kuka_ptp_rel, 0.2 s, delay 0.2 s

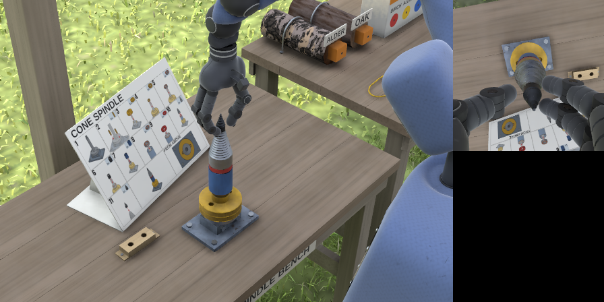R joints 136 28 -120 116 -66 34 97, 654 -98 330, -1 2 -100, 23 97 2, 28, tips 0 -26 176, 15 25 178, -15 24 178. Torso joints 571. Base. Camera -255 856 1297, 53 -57 -62, -73 -69 1

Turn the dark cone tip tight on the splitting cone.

PTP_REL {A1 1.03, A2 -1.26, A3 -1.93, A4 -0.67, A5 1.52, A6 1.33, A7 -19.41}
GRIP(28.3)
